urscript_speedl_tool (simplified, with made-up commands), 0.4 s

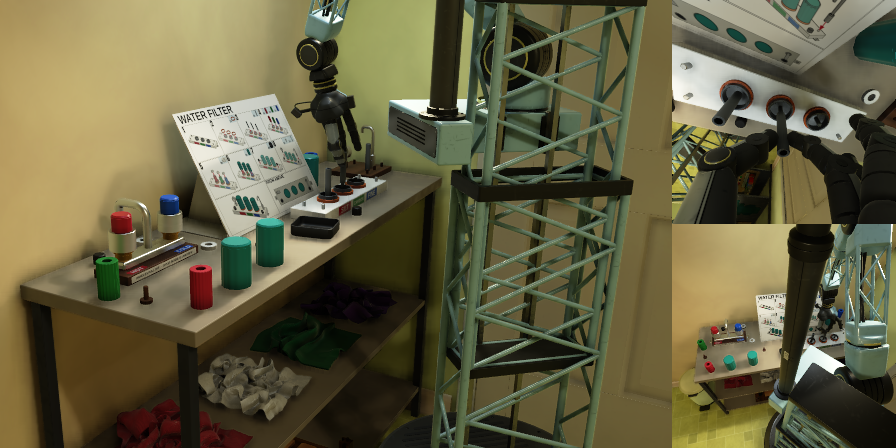R 27 420 1913, 25 97 4, 15 -8 99, 9, tips 0 -19 175, 30 94 176, 0 13 178, -30 94 176. Camera 1400, 1 30 95, 100 -3 0

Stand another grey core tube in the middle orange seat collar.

speedl(in_tool([0.006, -0.001, 0.023, 0.00, 0.00, 0.00]), a=5)
rq_move(255)
set_thumb([0.000, 0.000, 0.000])
set_index([0.000, 0.000, 0.000])
set_middle([0.000, 0.000, 0.000])
set_ring([0.000, 0.000, 0.000])
